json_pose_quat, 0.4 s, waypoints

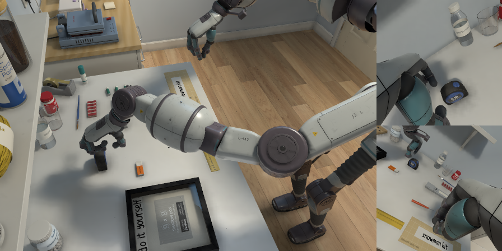R 549 -325 255, 0 0 -100, 100 0 0, 0, tips 21 49 153, 30 64 155, 6 63 154. L 961 -68 99, -2 -1 -100, -100 -1 2, 29, tips 24 -24 133, 25 -93 135, 8 -54 93. Camera 858 629 906, -18 -66 -73, -97 26 1
{"right": {"position": [0.549, -0.325, 0.255], "rotation": [0.001, 0.707, 0.707, 0.000], "gripper": 0.000, "thumb": [0.021, 0.049, 0.153], "index": [0.030, 0.064, 0.155], "middle": [0.006, 0.063, 0.154]}, "left": {"position": [0.961, -0.068, 0.099], "rotation": [0.009, 0.710, -0.704, -0.002], "gripper": 0.029, "thumb": [0.024, -0.024, 0.133], "index": [0.025, -0.093, 0.135], "middle": [0.008, -0.054, 0.093]}}

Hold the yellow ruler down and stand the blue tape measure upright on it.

{"right": {"rotation": [0.001, 0.707, 0.707, 0.001], "thumb": [0.021, 0.052, 0.152], "index": [0.030, 0.062, 0.154]}, "left": {"position": [0.997, -0.065, 0.101], "rotation": [0.000, 0.707, -0.707, 0.000], "gripper": 0.031, "thumb": [0.024, -0.023, 0.134], "index": [0.024, -0.094, 0.135]}}
